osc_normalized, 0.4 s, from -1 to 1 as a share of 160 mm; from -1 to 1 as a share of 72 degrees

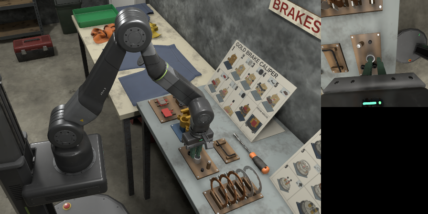R 526 -95 61, 1 1 -100, -98 -17 -1, 13. Base. Camera 196 -799 970, 19 73 -66, 97 -23 2

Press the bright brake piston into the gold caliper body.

[0.005, 0.001, -0.005, 0.000, 0.000, 0.000, 0.76, 0.000, 0.000, 0.000]
